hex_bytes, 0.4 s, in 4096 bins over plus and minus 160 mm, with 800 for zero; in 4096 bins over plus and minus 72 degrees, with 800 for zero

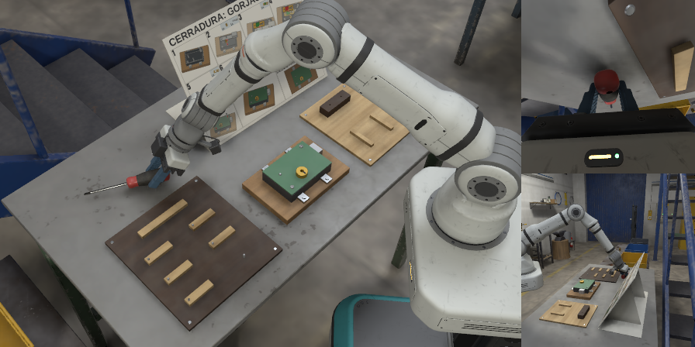R -254 1104 870, -56 81 -16, 27 -1 -96, 33. Base. Camera 1124, 0 78 62, 100 0 0

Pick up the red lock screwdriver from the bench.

7318884C77D88C1847FFF800800800
